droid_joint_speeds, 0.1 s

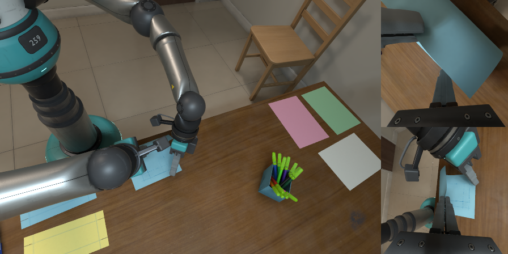R joints 90 51 -101 95 -62 61 -6, 422 -99 89, -6 54 -84, 64 -63 -45, 2. L joints 82 4 -100 51 -73 59 -135, 511 -96 16, 3 -40 -91, -6 91 -40, 0. Torso joints 141. Camera 561 -303 620, -8 52 -85, 93 35 13

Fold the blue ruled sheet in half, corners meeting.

[-0.58, -0.33, 0.21, -1.30, 0.69, 0.49, -1.00, 1.00, 0.00, 0.00, 0.00, 0.01, 0.00, 0.00, 0.01, 1.00, 0.000]
